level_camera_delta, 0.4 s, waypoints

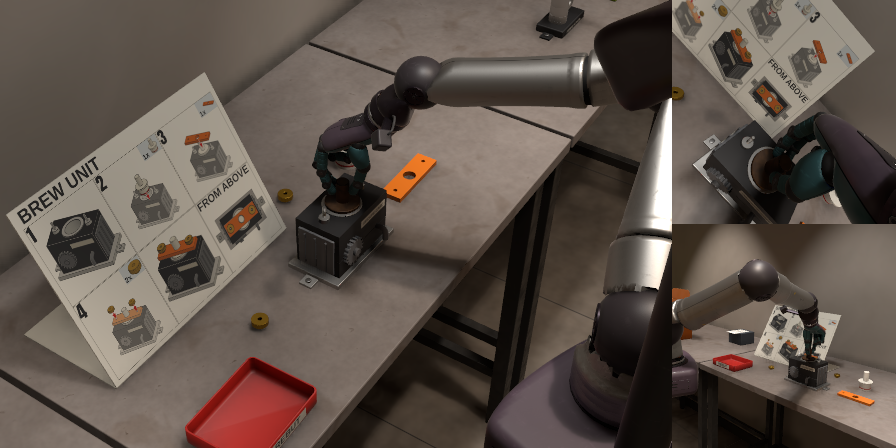R 6 1029 1264, 0 100 0, -95 0 31, 18, tips 15 29 125, 24 62 126, 6 62 125, -10 40 66, -21 39 60. Base. Camera 1167, 0 66 75, 100 0 0

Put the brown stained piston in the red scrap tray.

R499500500500500500483t503525491i498487495m499489495r500500495l501500496 B500500500
